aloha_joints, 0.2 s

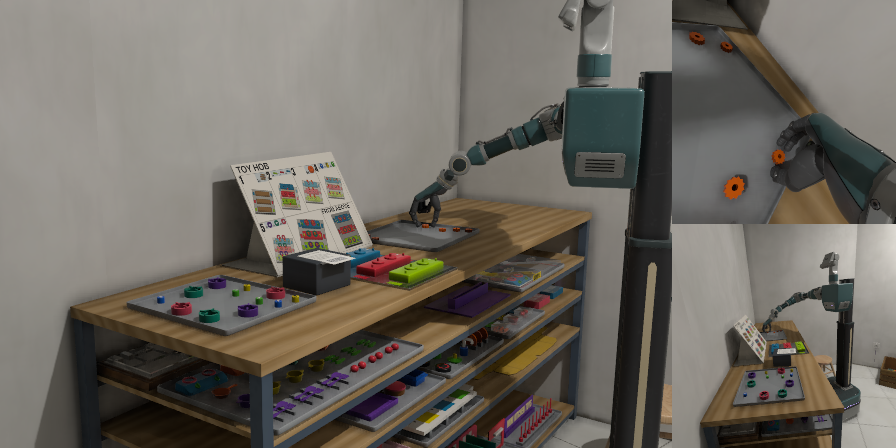R joints 52 82 -77 84 83 -29 6, 510 -503 19, -1 -1 -100, 100 -2 -1, 31, tips 15 24 125, 24 70 126, 6 70 126, -10 40 66, -22 39 60. Torso joints 687. Base. Camera 139 1825 484, 27 -94 -20, -96 -28 0
[0.912, 1.435, -1.336, 1.466, 1.442, -0.512, 0.112, 0.32, 0.015, 0.024, 0.125, 0.024, 0.070, 0.126, 0.006, 0.070, 0.126, -0.010, 0.040, 0.066, -0.022, 0.039, 0.060, 0.687, 0.000, 0.000, 0.000]

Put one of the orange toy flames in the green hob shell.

[0.913, 1.435, -1.336, 1.466, 1.441, -0.512, 0.113, 0.20, 0.015, 0.030, 0.125, 0.024, 0.063, 0.126, 0.006, 0.064, 0.126, -0.010, 0.040, 0.066, -0.021, 0.039, 0.060, 0.687, 0.000, 0.000, 0.000]
